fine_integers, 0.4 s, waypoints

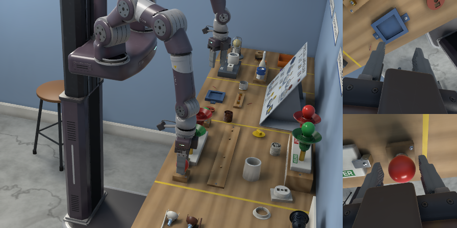R 388 -366 857, 0 0 -100, 5 -100 0, 64. L 388 279 991, 0 0 -100, -67 -74 0, 50. Base. Camera 646 -1722 1792, -20 86 -47, 97 25 5
38802,-36562,85716,31402,760,-61,6363,38820,27923,99058,29313,-11271,-53,4966,0,0,0

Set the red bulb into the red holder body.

38787,-36575,85727,31401,760,-56,3493,38786,27917,99072,29315,-11272,-51,4966,-2,5,0
